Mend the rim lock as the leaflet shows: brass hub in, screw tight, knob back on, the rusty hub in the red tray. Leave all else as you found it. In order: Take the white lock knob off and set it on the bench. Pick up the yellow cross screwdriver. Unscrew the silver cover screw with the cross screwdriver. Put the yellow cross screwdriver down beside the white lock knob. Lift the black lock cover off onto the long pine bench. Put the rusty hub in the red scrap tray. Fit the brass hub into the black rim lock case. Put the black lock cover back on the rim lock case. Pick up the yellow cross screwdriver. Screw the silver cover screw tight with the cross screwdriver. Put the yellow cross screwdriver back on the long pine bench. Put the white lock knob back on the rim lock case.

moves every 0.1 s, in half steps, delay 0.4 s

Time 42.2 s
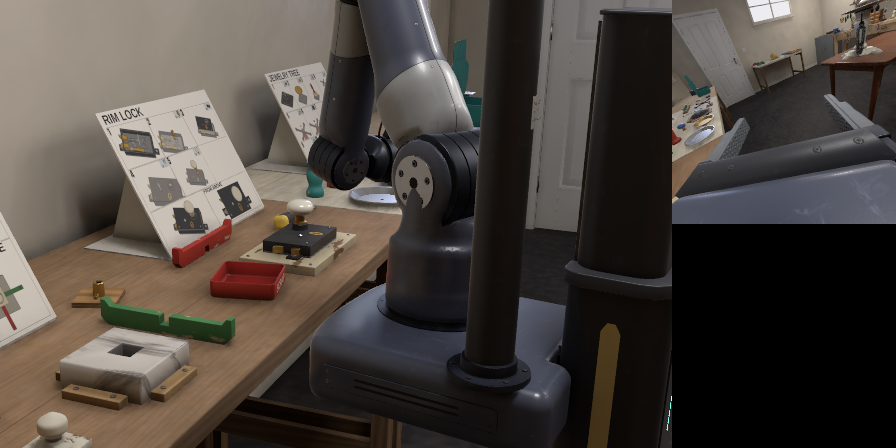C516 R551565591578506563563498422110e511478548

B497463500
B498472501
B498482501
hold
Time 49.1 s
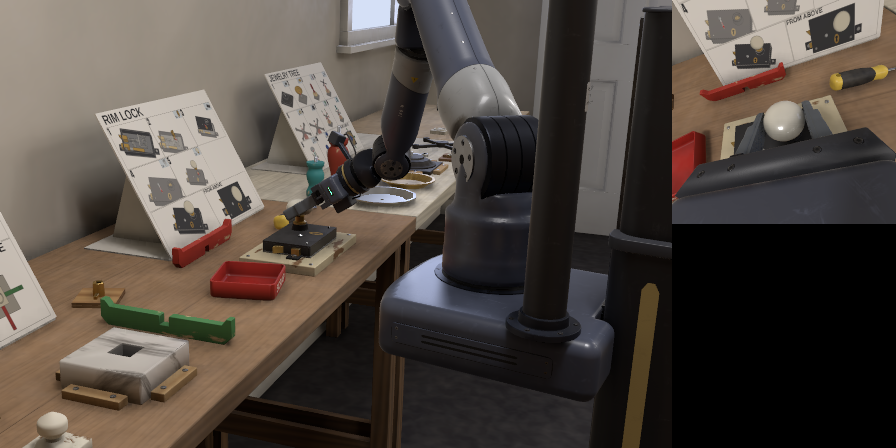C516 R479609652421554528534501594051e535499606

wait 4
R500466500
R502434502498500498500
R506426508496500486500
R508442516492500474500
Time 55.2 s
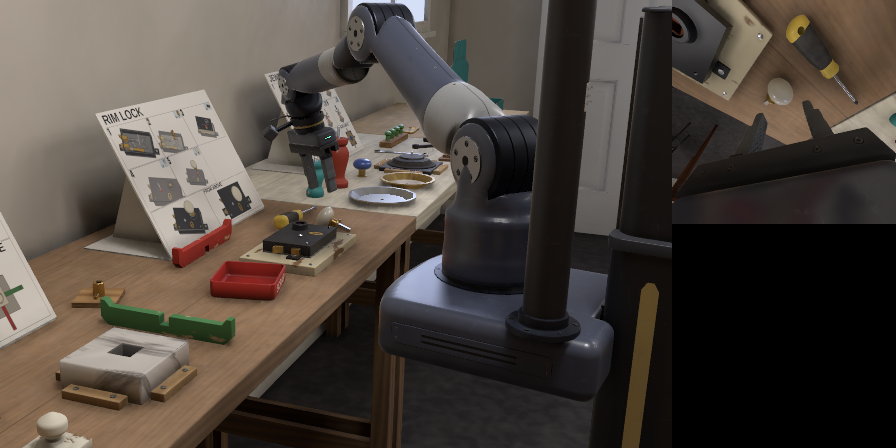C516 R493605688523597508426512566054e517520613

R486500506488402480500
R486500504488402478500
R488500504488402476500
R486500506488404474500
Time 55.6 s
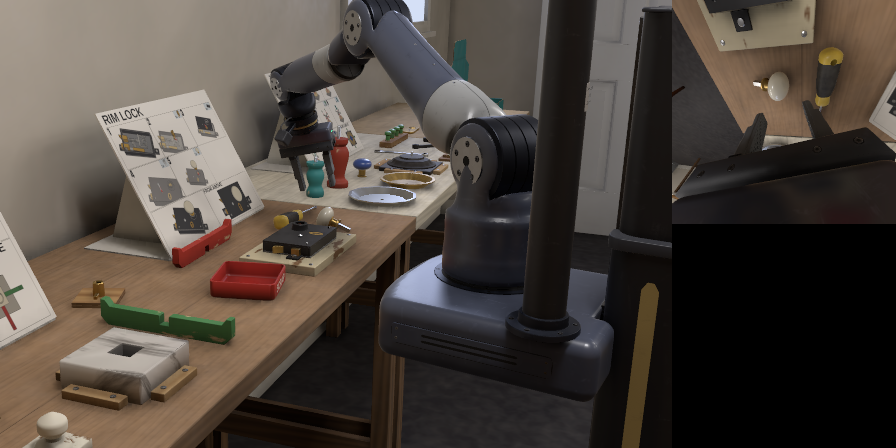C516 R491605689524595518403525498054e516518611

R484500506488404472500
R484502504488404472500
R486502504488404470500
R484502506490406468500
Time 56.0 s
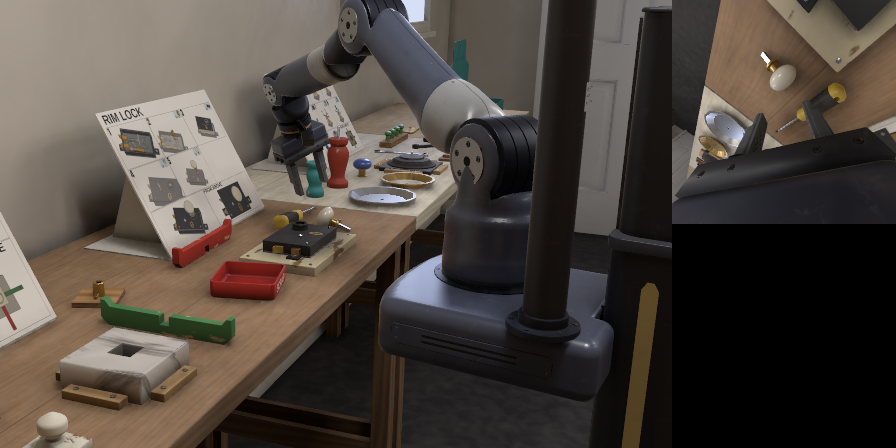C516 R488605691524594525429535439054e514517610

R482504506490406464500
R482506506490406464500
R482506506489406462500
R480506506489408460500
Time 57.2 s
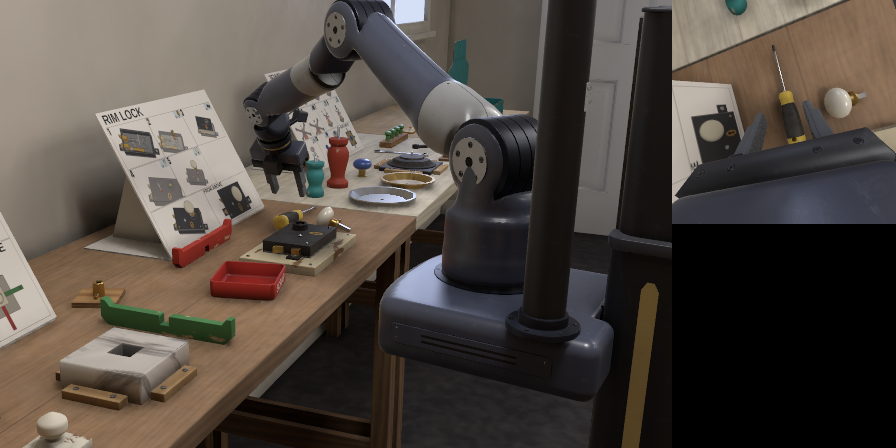C516 R476610695518587547593500464054e509519607

R496538480500502500500
R500554486
R506558500500502500500
R508546508
R506530510
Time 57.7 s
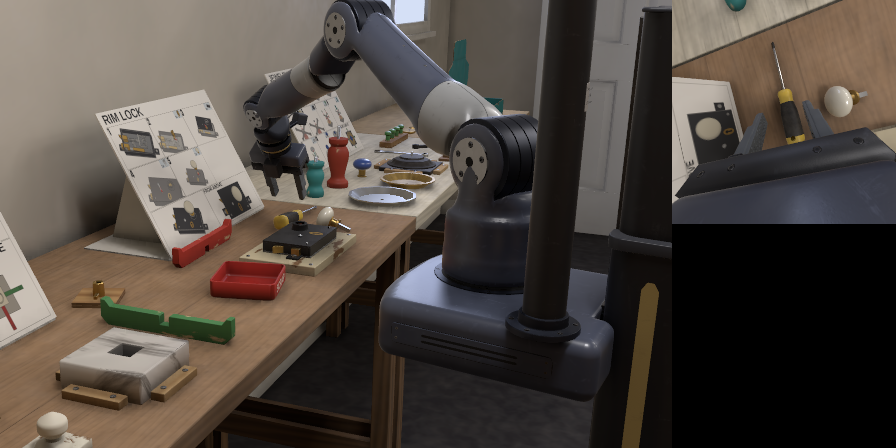C516 R476612694518587547593500464054e508519607

R504512508
hold
hold
hold
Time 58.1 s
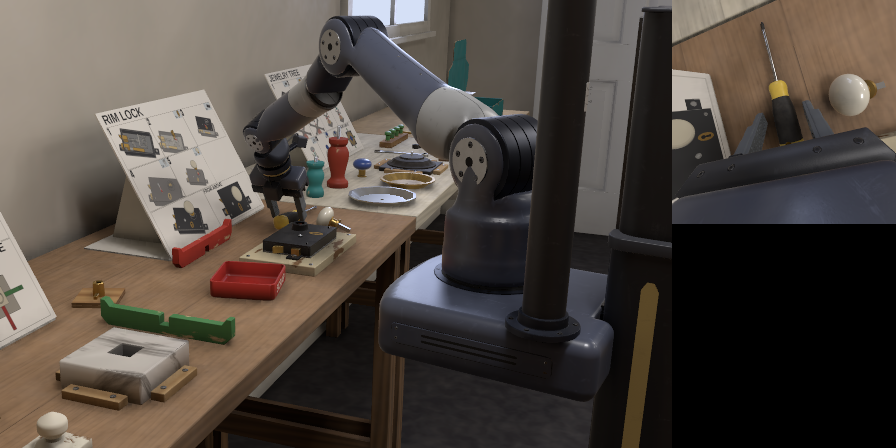C516 R476623694519587546593500463054e507526609

hold
R500498498500500500460
R500498498500500500460
R502498498500500500460
R502498500500500500460
hold
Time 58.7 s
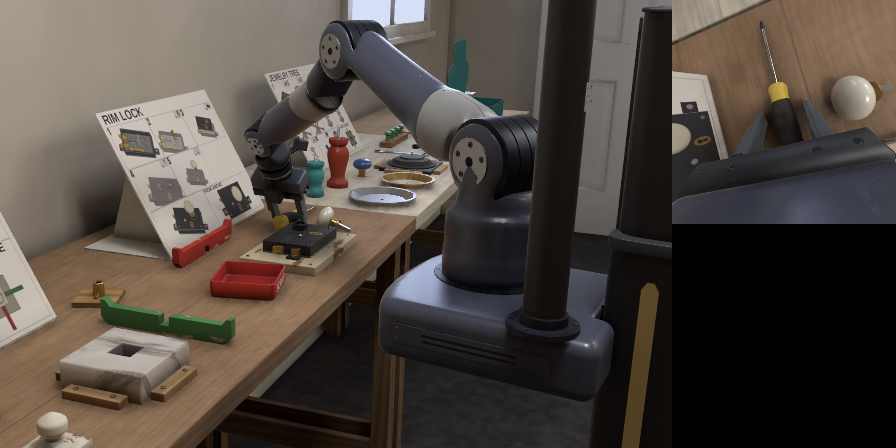C516 R477625695519587546593500463054e507528610

hold
hold
hold
R502464498502508506500
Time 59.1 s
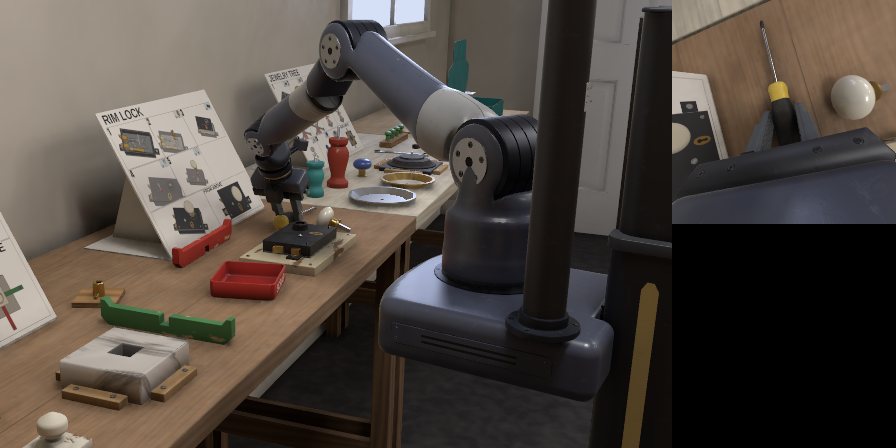C516 R477625695519587546593500463033e507528610

R502428498504518516500
R508398500508538532500
R516392500509558544500
R524396500507572552500
R530412500503580556500
R532432502499582556500
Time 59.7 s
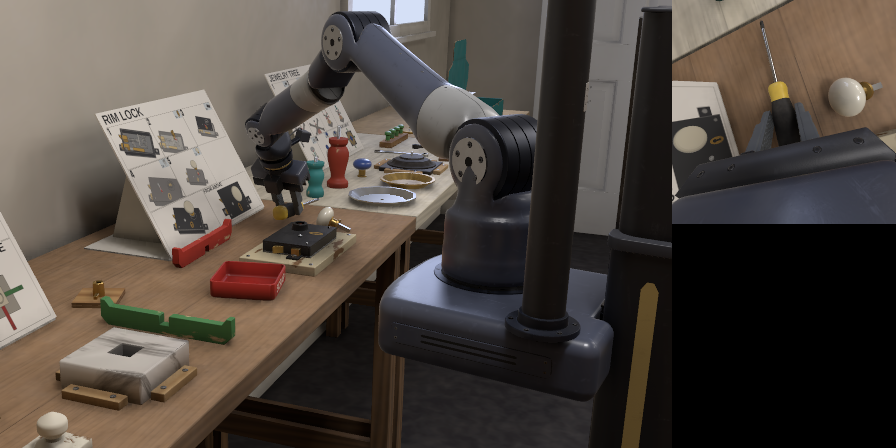C516 R477617695517587547590506457033e508522609

R532442502499582556500
R534454500497582554500
R536460500493584554500
R538470501491584552500
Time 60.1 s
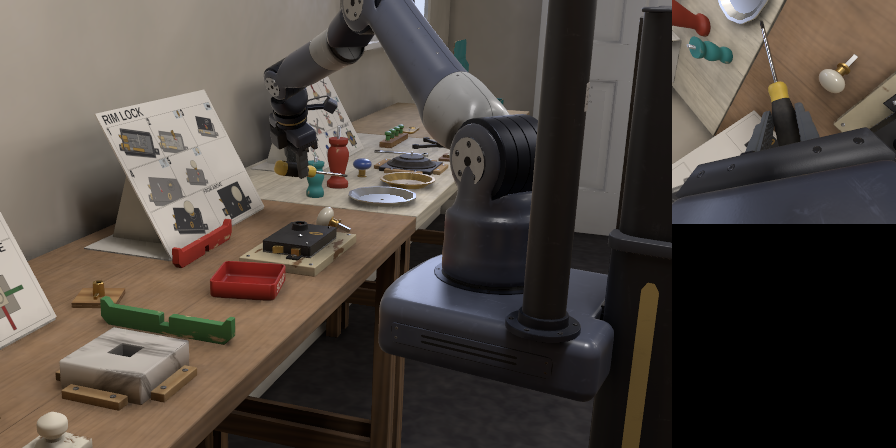C516 R482594695506590544541538417033e519505604

R538474501489584552500
R538482501485584550500
R538486501483584548500
R538492501481586546500
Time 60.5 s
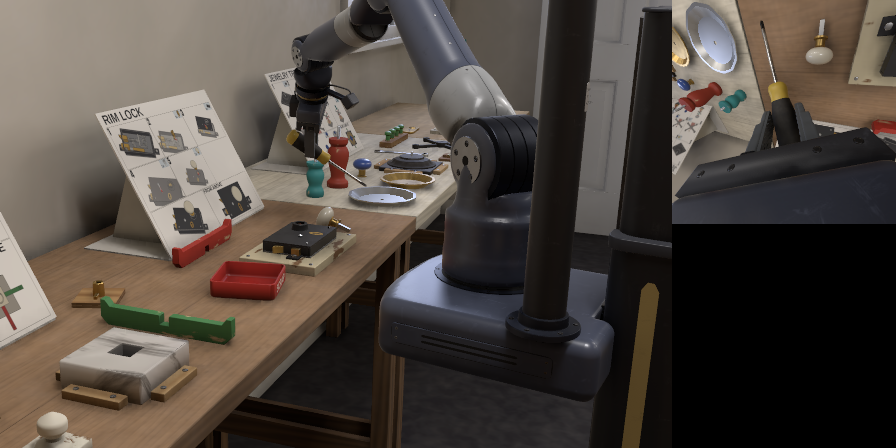C516 R488586695497591541477539411033e525499602

R538496499481584546500
R540504499477586546500
R538508501475586544500
R536514502473584542500
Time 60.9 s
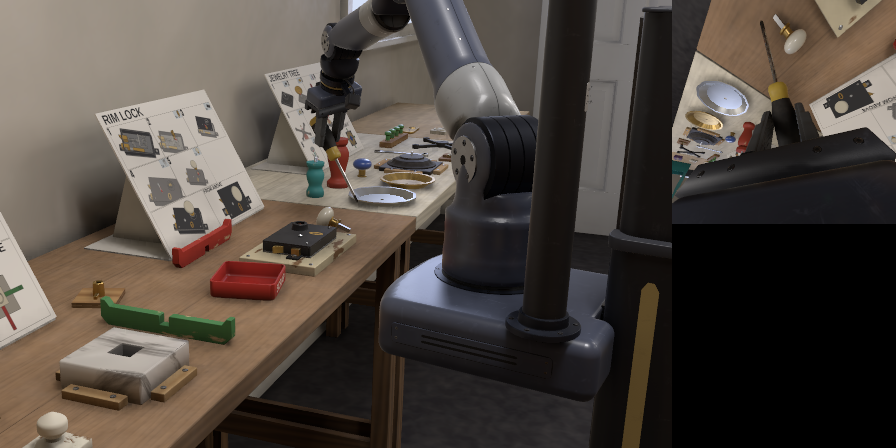C516 R496582696487592536418510444033e532496602

R536520500471584542500
R538528499469586542500
R536534502467584540500
R534542502463584541500
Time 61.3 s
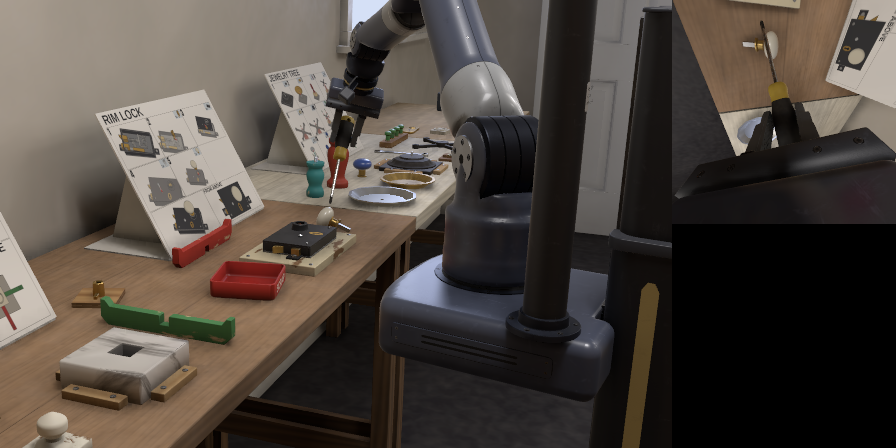C516 R505583696476592531405471514033e540495604

R532552500461582539500
R530564500458582537500
R528578498456580535500
R522594498456572531500
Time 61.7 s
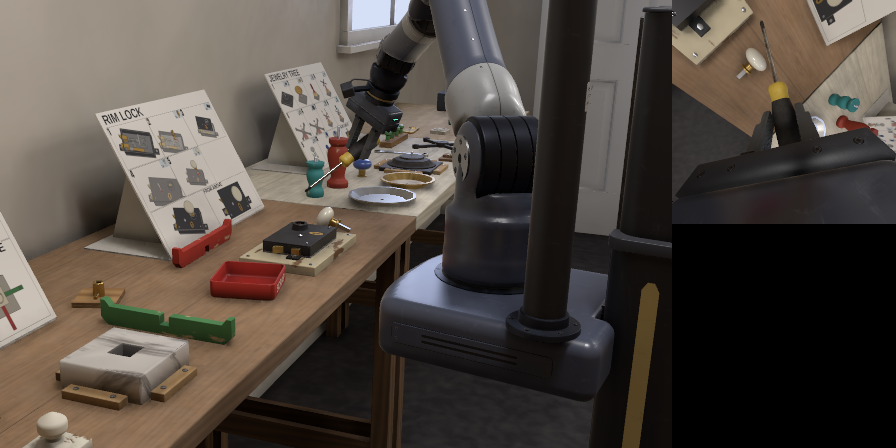C516 R513590697466590527447458574033e546498608

R514598498462558525500
R508582498474536516500
R502558498488518508500
R500528498
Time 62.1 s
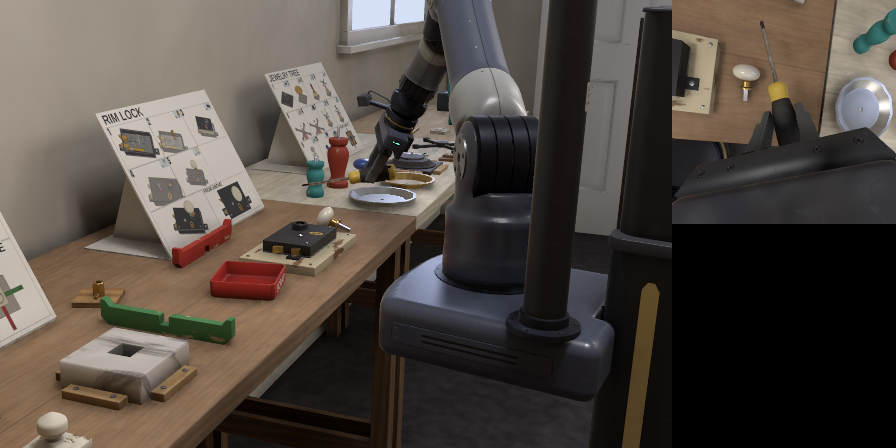C516 R519605697457588521510481598033e550508616

R500508496500502500500
hold
hold
hold
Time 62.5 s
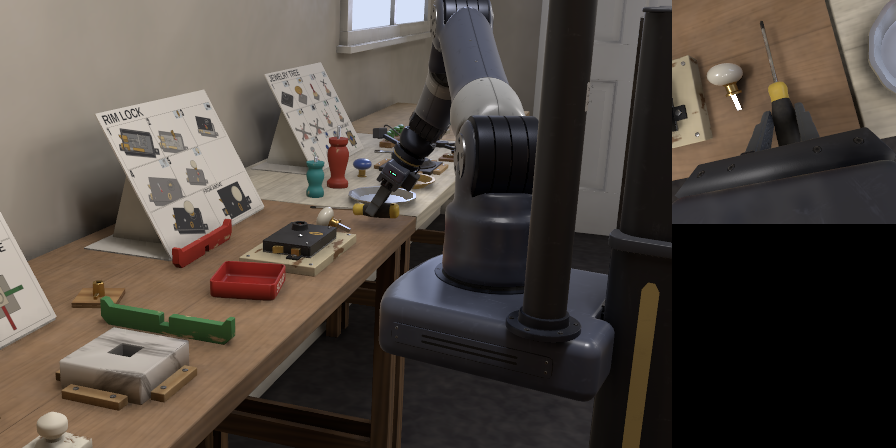C516 R520622697453586517534500594033e552517622

hold
R500498500
R500502500
R500504498
R500506498
R500506498
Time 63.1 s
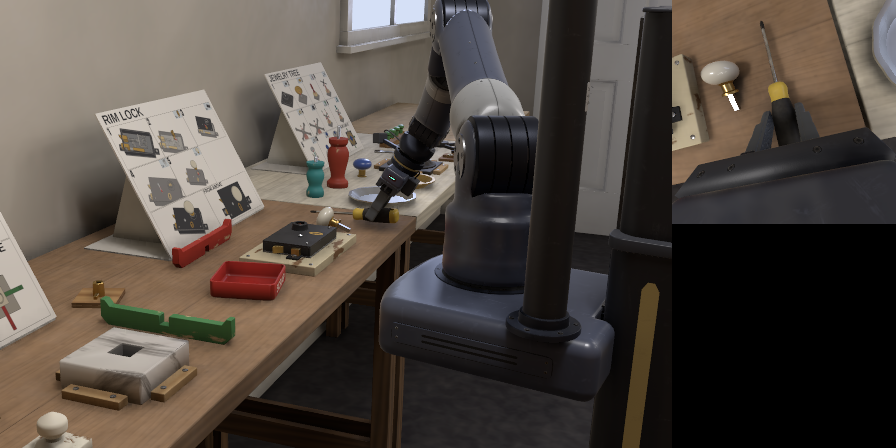C516 R520622697453587518535500594033e552517622

R500504498
R500504498
R500506498
R500506498
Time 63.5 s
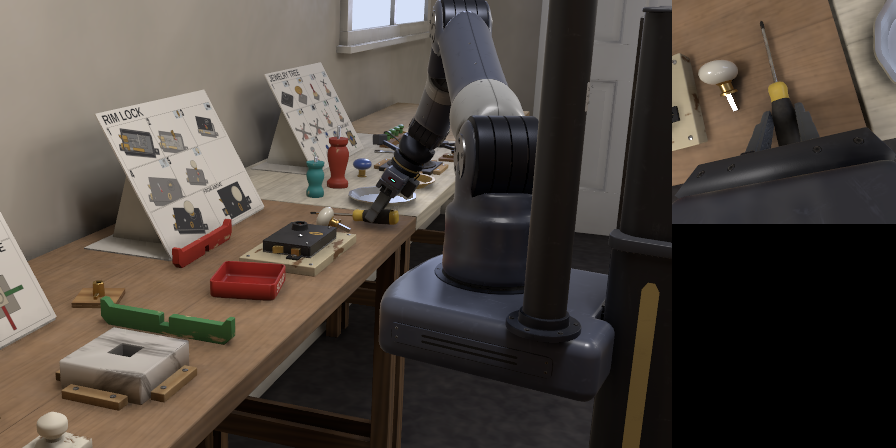C516 R520623697453587518534500594033e551518622

R500498498
hold
hold
hold
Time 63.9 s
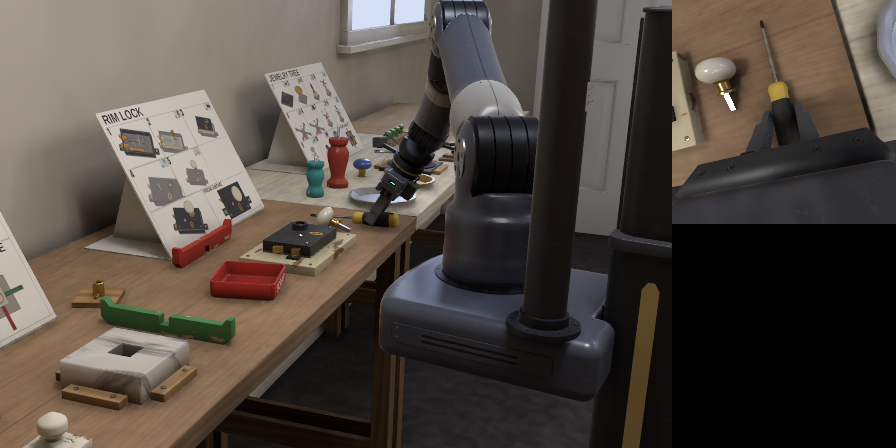C516 R520624697453586518534500594033e551519623

hold
hold
R500498498500500500513
hold
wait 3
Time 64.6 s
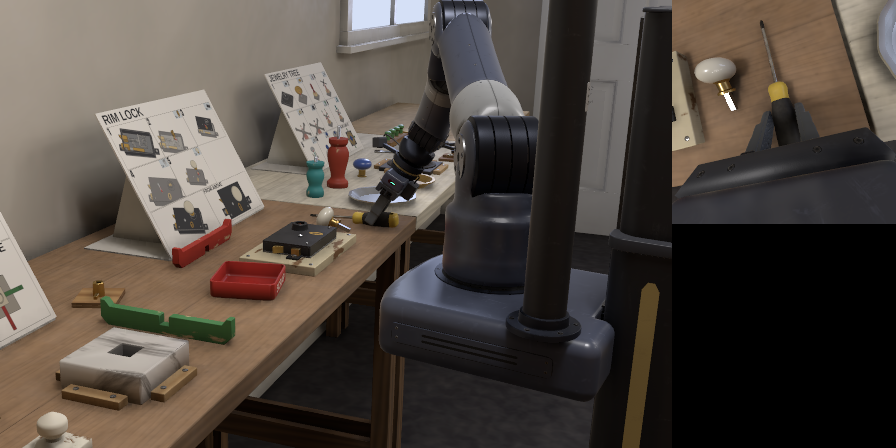C516 R520624697453587518535500594037e551519622

hold
R500498498506500520500
R500498498513500540500
R504498498517500548500
R502496498519500552500
R502496498519500552500
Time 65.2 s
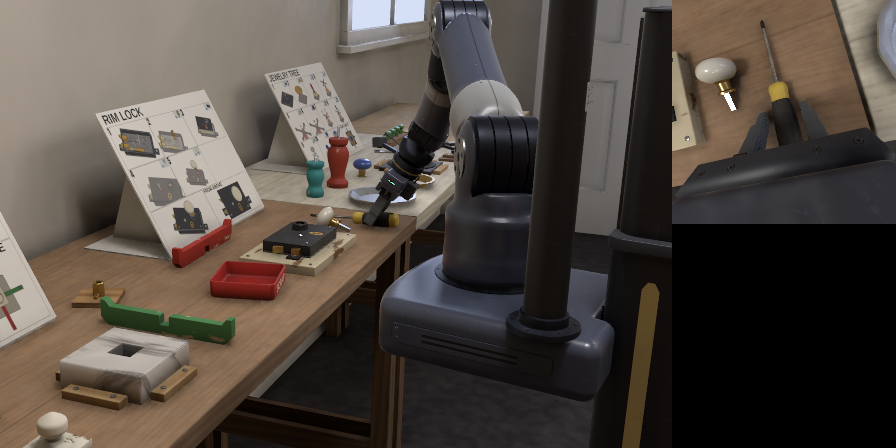C516 R520624697453587518535500594046e551519622

R502496498519500550500
R500498498519500552500
R500498498519500552500
R502498498519500552500
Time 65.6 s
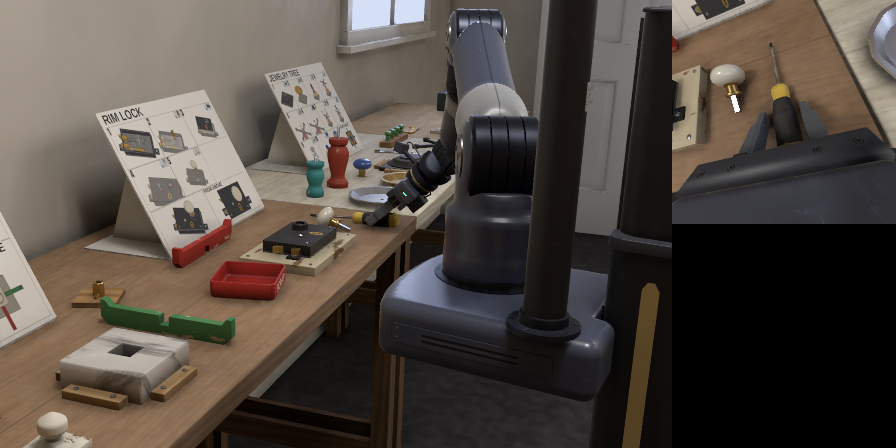C516 R520624697425560527535501594046e562526626

R502498496519498548500
R500498496510498530500
R500498498504500512500
hold
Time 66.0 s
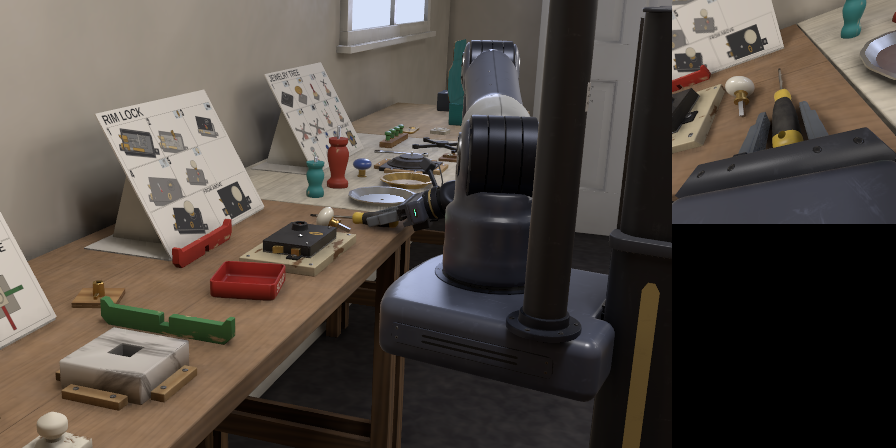C516 R520623697409525534535501594046e568542629

R498500498500500500500
R498498498
R502494496
R506492498
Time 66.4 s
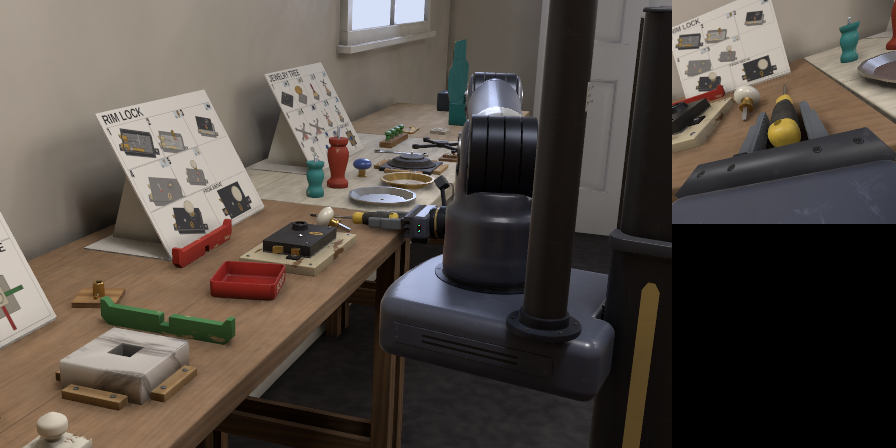C516 R521623697406505534534500594046e569550630

R504492498
R500496498
hold
hold
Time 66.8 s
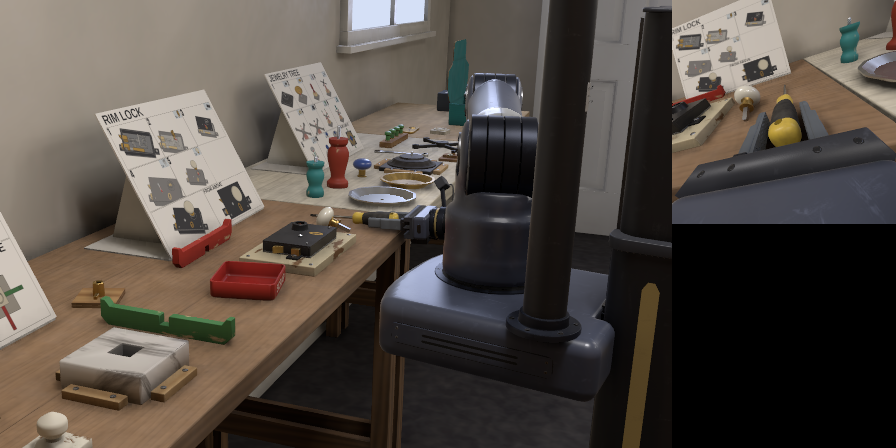C516 R521623697406505534534500594046e570549630

R500500498500500500460
R500498498500500500460
R500498498500500500460
R500498500500500500464
hold
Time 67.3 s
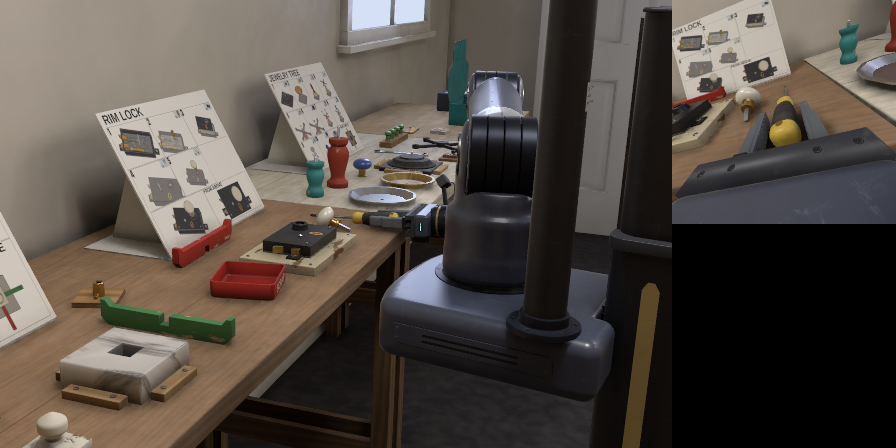C516 R521622697406505534534500594045e570549630

hold
hold
hold
R500470500496498496500
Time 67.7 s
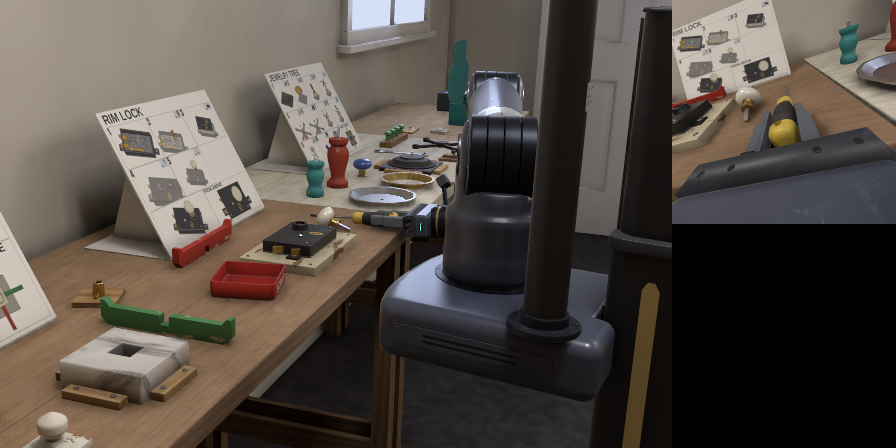C516 R521622697406505534534501594033e570549630

R502438498490492492500
R500410488476484484500
R498396474462480475500
R491394460454480467500
R483398448453482461500
R473408442457488457500
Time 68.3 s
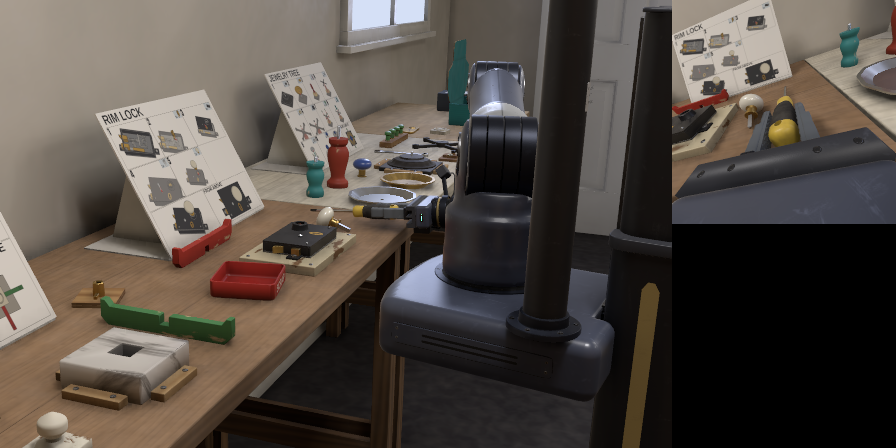C516 R522616697406509532532503595033e570543629

R465408436461492451500
R457418431467496448500
R451426427471500446500
R445436423477504446500
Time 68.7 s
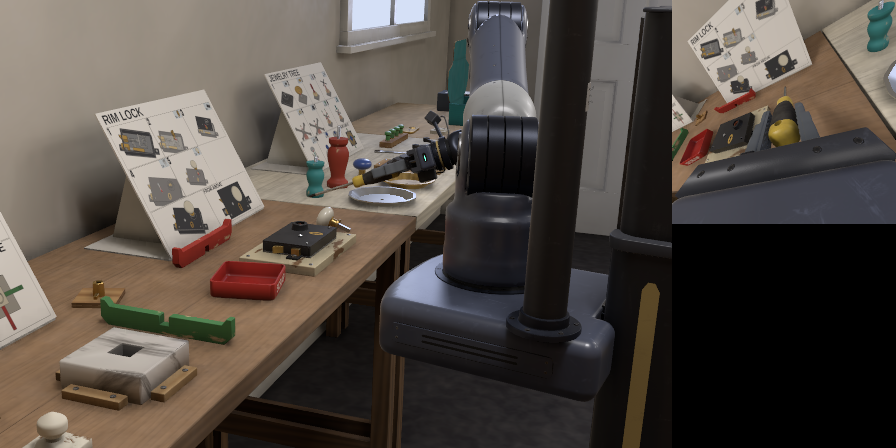C516 R520595689408538511522527594033e566516621

R443446421483506448500
R437454415489506446500
R437466411495506448500
R435476409501508450500
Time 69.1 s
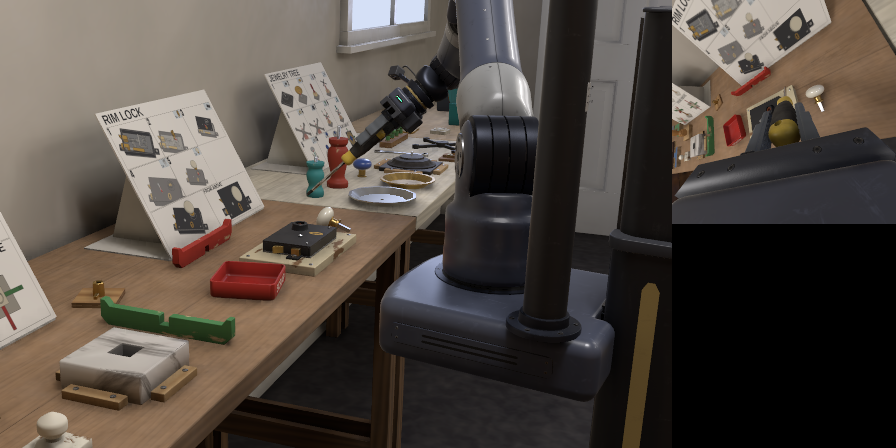C516 R511578675429570494533540585033e555494605

R439490411505508452500
R441506417509508456500
R447522429511506462500
R463530454508504474500
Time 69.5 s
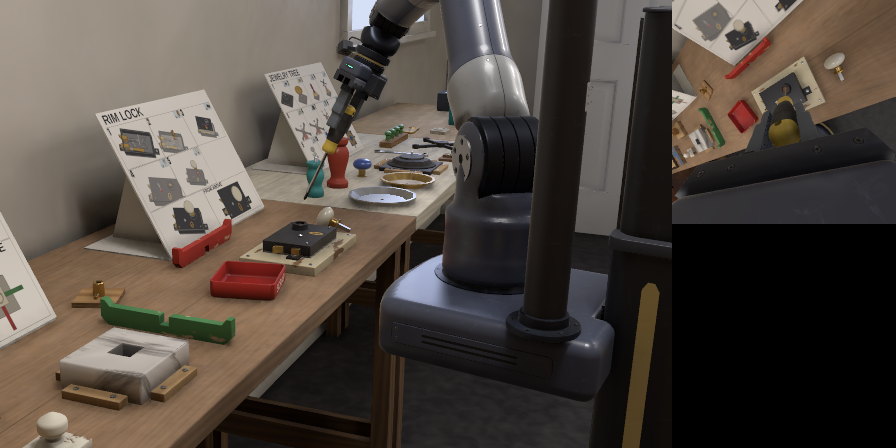C516 R498568657462592490552530580033e543481588

R482534480504502486500
R496520496
R500506498
hold
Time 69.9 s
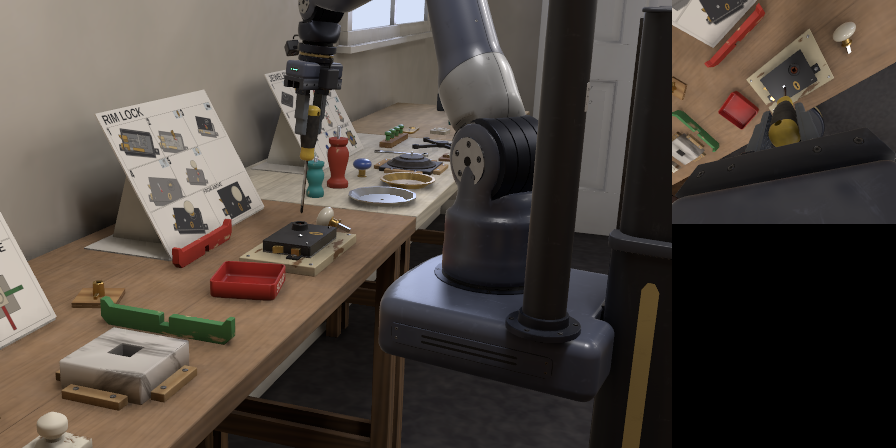C516 R486569639494600498562505578033e533478576

hold
hold
R500506504
R500512508
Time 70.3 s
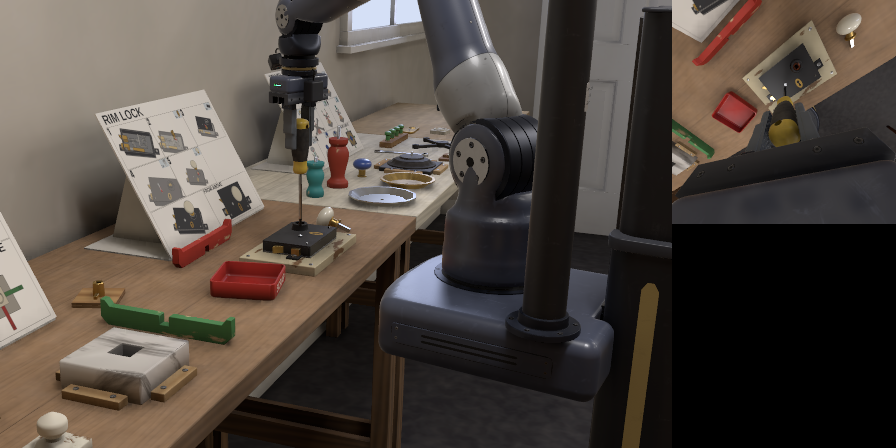C516 R483574637500600500563500578033e529479577

R500514506
R502510500
R502508496
R502506496
R502506496
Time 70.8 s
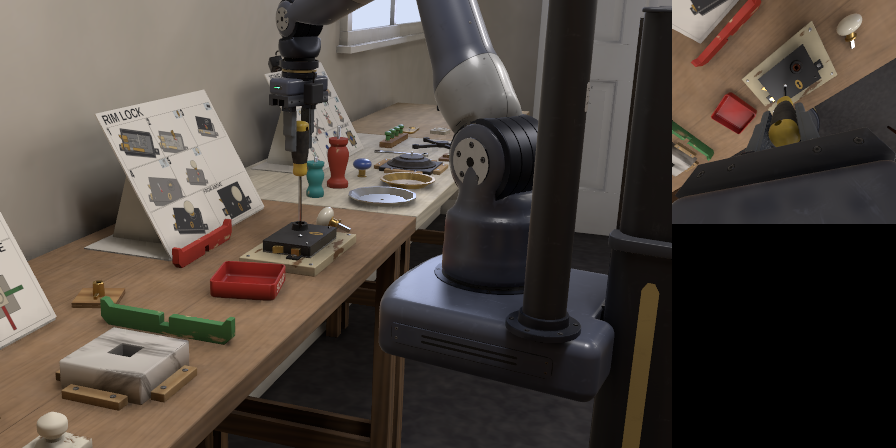C516 R483576638500600500563500578033e528480578

R504508496
R504506498
R502506498
R502510498
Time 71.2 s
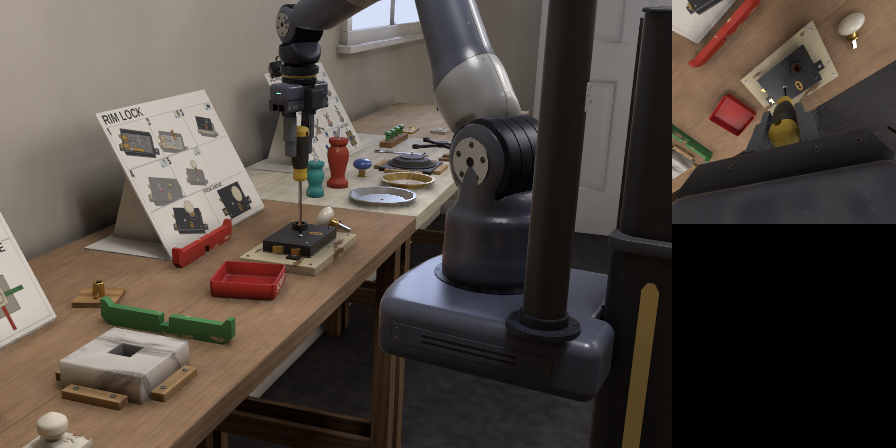C516 R483578638500600500563500578033e528480578

R502514498
hold
hold
R502510500
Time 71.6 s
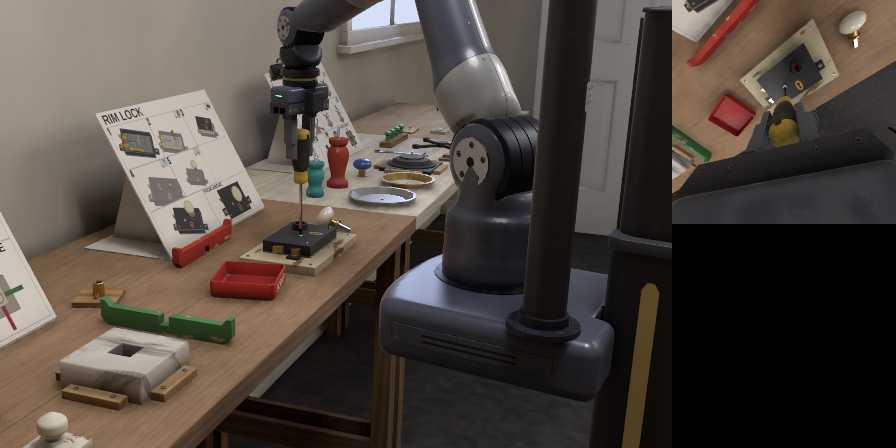C516 R484579637500600500563500578033e528480578

R500510500498496500500
R500508500498468500500
R500510496500440500500
R500510494500426500500
R500510494500424500500
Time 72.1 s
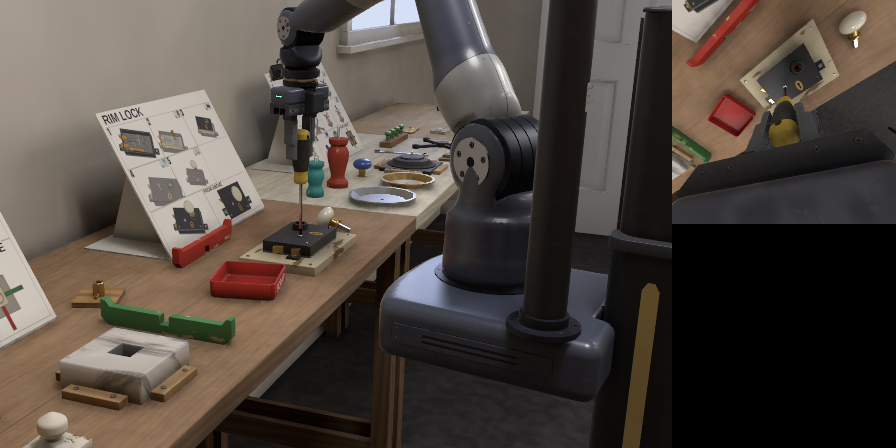C516 R484579637500600500563500578033e528480578

R502510496500422500500
R502510496500422500500
R502510496498422500500
R504510496498420500500
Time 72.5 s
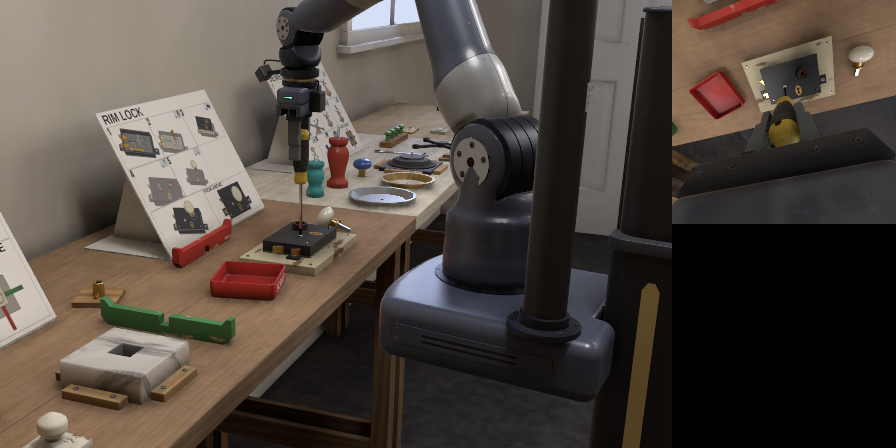C516 R484579637500600500524500597033e528480578

R504510496500422500500
R504510496500424500500
R504510496498424500500
R504510496498420500500
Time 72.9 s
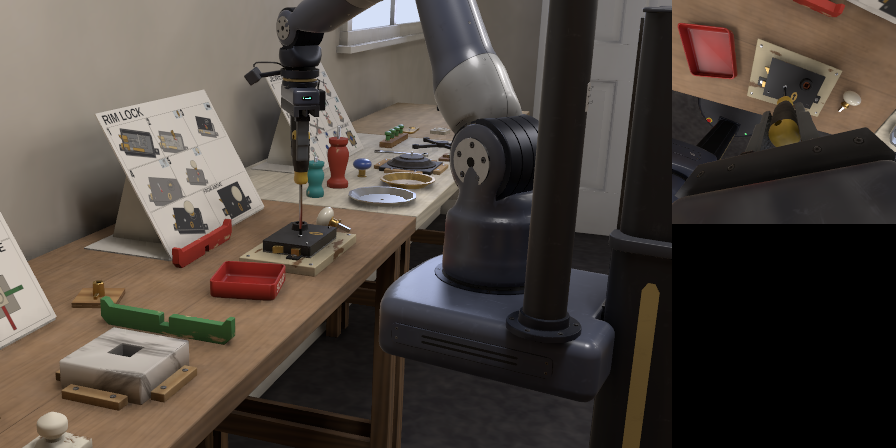C516 R484579636500600500460500591033e528480578

R506510496498406498500
R506510498498390498500
R508510498498384498500
R508510500498382498500
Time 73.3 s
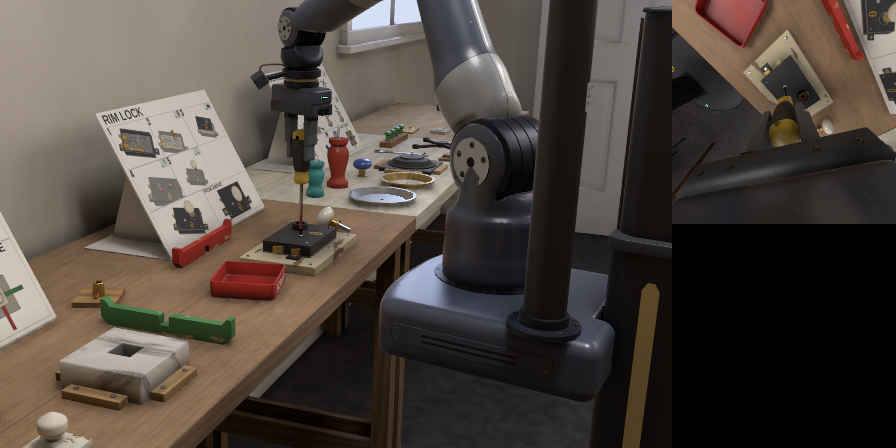C516 R484579636500600500421500561033e529479577

R508510502498382498500
R506510502498384498500
R506510502500384498500
R504510502500384498500
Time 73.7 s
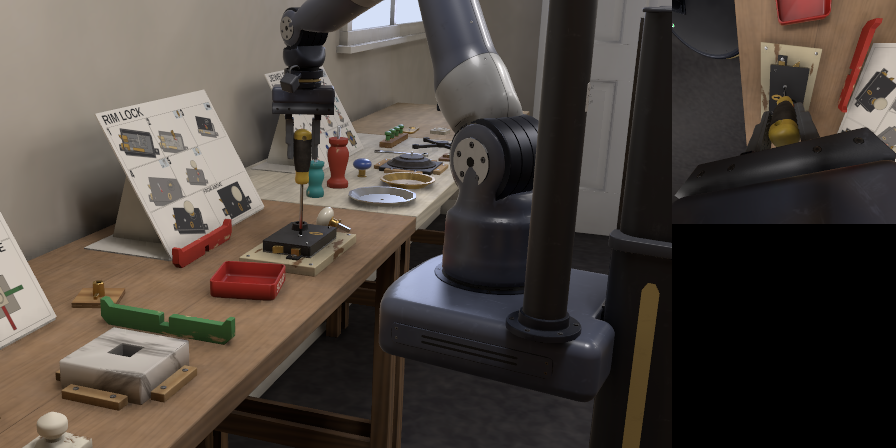C516 R486579636500600501403500474033e529479577

R504510504500382498500
R502510504500382498500
R502510504500382498500
R500510504500382496500
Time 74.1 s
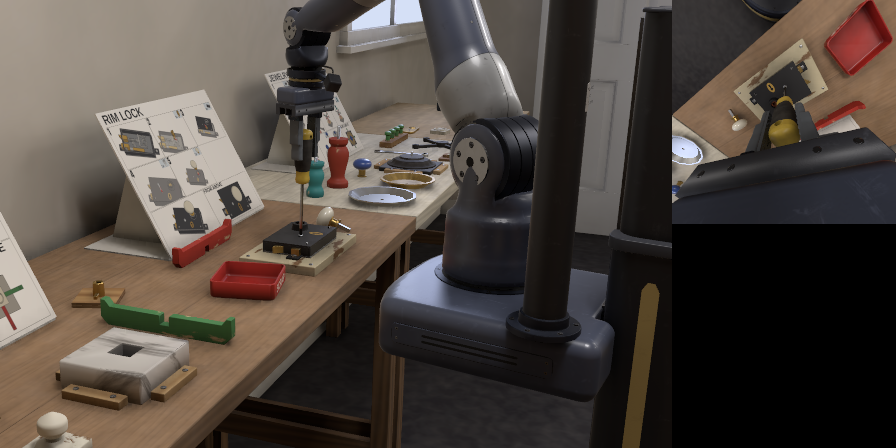C516 R486579637499600500457500410033e530479577

R498510504500382496500
R498510504500390498500
R500502502500436498500
R502494500500488498500
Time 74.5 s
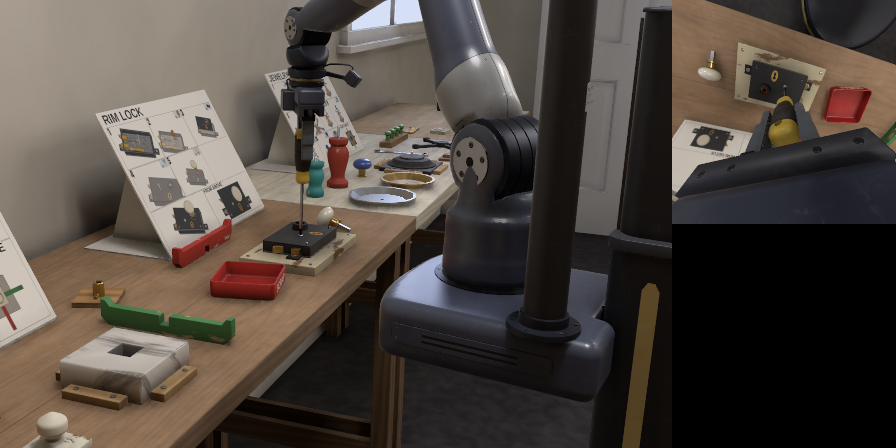C516 R486579638499600500541500409033e529479578

R506492498500548500500
R508492496500592500500
R506496494500610500500
R504498494500614500500
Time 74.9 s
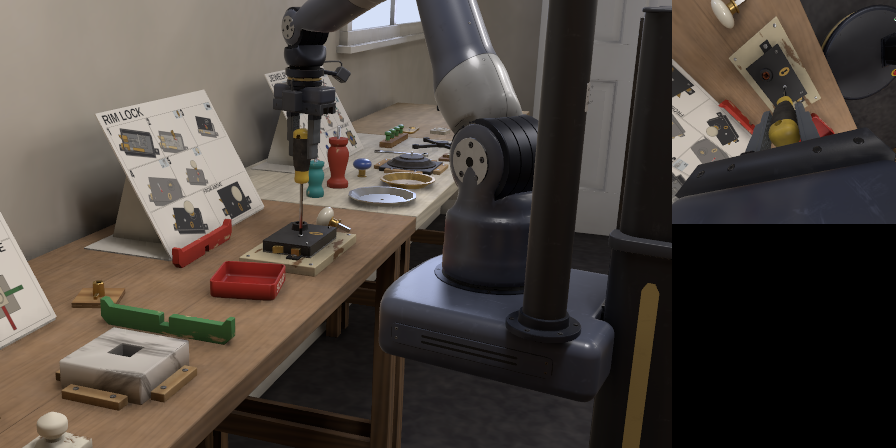C516 R485579638500600499580500440033e529480579

R502500494500614500500
R502500494500616500500
R500498494500616502500
R500498494500616502500
